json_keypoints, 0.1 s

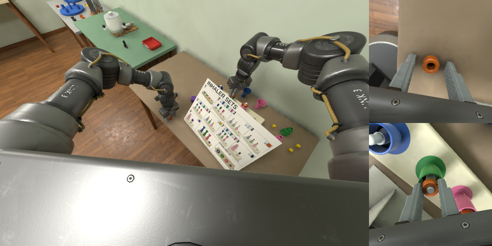R 646 -241 969, 0 0 -100, 26 -97 0, 24. L 513 132 856, 0 0 -100, 71 -71 0, 45. Camera 115 6 1541, 47 4 -88, 9 -100 0
{"right": {"points": [645.9, -240.6, 1089.0, 640.1, -219.6, 969.0, 651.4, -261.7, 969.0]}, "left": {"points": [513.1, 131.8, 975.8, 536.3, 108.8, 855.9, 490.4, 154.7, 855.7]}}

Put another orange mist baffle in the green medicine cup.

{"right": {"points": [645.8, -240.6, 1083.8, 641.1, -222.4, 963.8, 650.8, -258.9, 963.8]}, "left": {"points": [513.6, 131.9, 976.0, 536.9, 109.0, 856.1, 490.9, 154.8, 856.0]}}
